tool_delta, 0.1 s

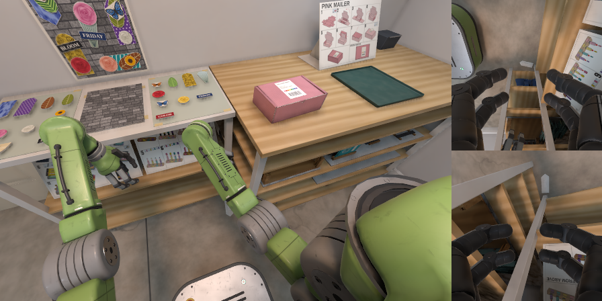R -19 622 437, 26 94 22, -96 27 -1, 30, tips 19 -23 131, 18 23 131, -18 23 131, -18 -23 131. L -348 557 352, 21 97 12, -37 -4 93, 50, tips 18 33 147, 18 -33 146, -18 -33 146, -18 33 147. Base. Head -19 50. Camera 1286, 0 77 64, 100 0 0

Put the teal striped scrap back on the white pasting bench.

R504505517500500500501t500500500i500500500m500500500r500500500 L505499518500500500501t500500500i500500500m500500500r500500500 B500500500 E500500
